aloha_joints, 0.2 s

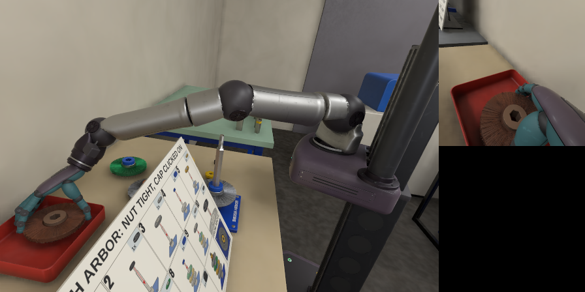R joints -47 85 -34 29 81 51 -42, 571 569 33, -32 21 -92, 55 84 1, 96, tips 15 -14 121, 21 117 117, 4 117 119, -13 113 118, -29 109 99. Torso joints 654. Base. Camera 61 796 478, 40 -82 -41, -87 -48 11
[-0.817, 1.490, -0.588, 0.510, 1.406, 0.892, -0.738, 1.00, 0.015, -0.014, 0.121, 0.021, 0.117, 0.117, 0.004, 0.117, 0.119, -0.013, 0.113, 0.118, -0.029, 0.109, 0.099, 0.654, 0.000, 0.000, 0.000]

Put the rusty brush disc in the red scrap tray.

[-0.809, 1.522, -0.575, 0.488, 1.408, 0.874, -0.748, 1.00, 0.014, 0.012, 0.125, 0.019, 0.104, 0.121, 0.005, 0.108, 0.121, -0.011, 0.108, 0.119, -0.028, 0.109, 0.099, 0.654, 0.000, 0.000, 0.000]
